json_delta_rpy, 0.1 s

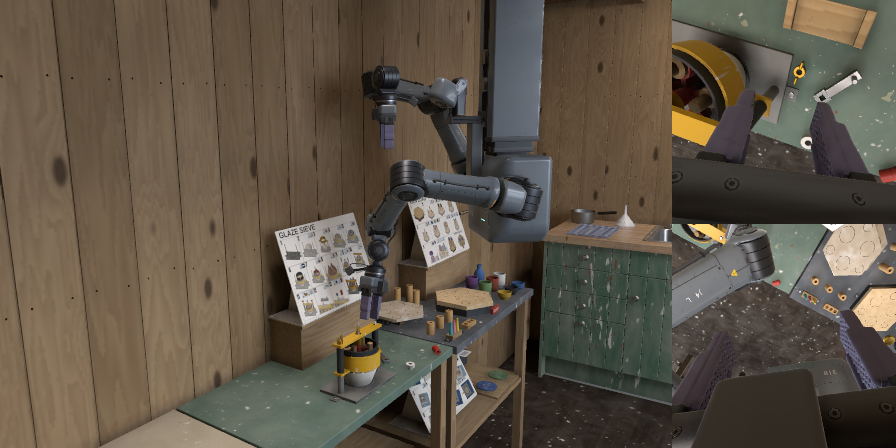R 392 5 693, 0 0 -100, 0 -100 0, 94. L 465 119 162, 16 22 -96, -59 -76 -27, 50. Base. Camera 632 1813 774, -4 -98 -18, -100 4 -2

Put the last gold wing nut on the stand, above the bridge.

{"left": {"position": {"x": -0.5, "y": 0.2, "z": -4.2}, "rotation": {"roll": 0.8, "pitch": 0.7, "yaw": -4.1}}}
